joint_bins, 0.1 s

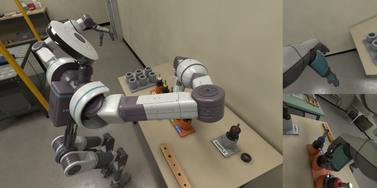R joints 139 54 -114 112 114 -111 -151, 564 -325 167, 0 0 -100, -89 -46 0, 45, tips 21 23 153, 34 89 155, 9 88 155. L joints 96 96 -48 110 89 -70 16, 602 587 330, 0 0 -100, -100 0 0, 119, tips 22 14 152, 30 -130 154, 6 -130 154. Torso joints 385. Camera -46 -740 916, 44 59 -68, 74 -66 -10

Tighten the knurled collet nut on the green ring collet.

128 129 127 127 131 130 134 56 129 136 126 128 124 127 128 124 126 128 128 128 128 128 128 128 255 128 128 128 128 128 128 128 128 128 128
